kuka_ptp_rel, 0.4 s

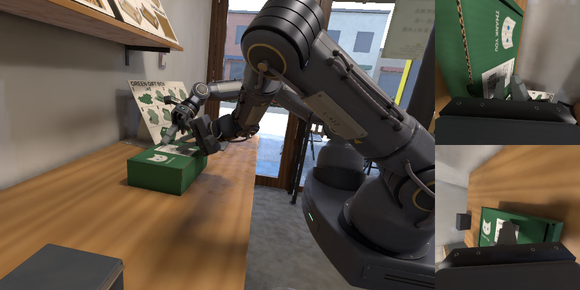R joints 28 60 56 76 -32 42 13, 635 -50 913, 29 70 -66, 20 -71 -67, 0. L joints 0 54 39 110 42 -60 27, 579 -24 915, 88 -15 -46, 46 -2 89, 11. Torso joints 447. Base. Camera 355 634 1125, 15 -95 -28, -98 -18 9

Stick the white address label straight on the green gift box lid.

R: PTP_REL {A1 -0.01, A2 -0.11, A3 0.03, A4 0.03, A5 0.03, A6 0.04, A7 0.05}
L: PTP_REL {A1 -0.06, A2 -0.86, A3 0.65, A4 3.74, A5 -0.23, A6 -2.59, A7 2.04}
L: GRIP(12.1)
